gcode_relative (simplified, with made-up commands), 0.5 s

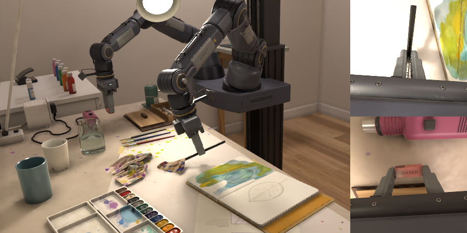R 608 27 70, 0 0 -100, 6 -100 0, 48. L 464 527 42, -28 5 -96, 20 98 -1, 7. Base. Camera 888 1384 482, -36 -87 -33, -91 41 -8

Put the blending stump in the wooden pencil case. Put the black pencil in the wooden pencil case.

T1 G91 G1 X-72.9 Y-78.2 Z33.6 A-0.1 B0.1 C-10.2 S43.7
T2 G91 G1 X-34.4 Y-20.4 Z52.2 A-0.9 B3.3 C-8.9 S0.0
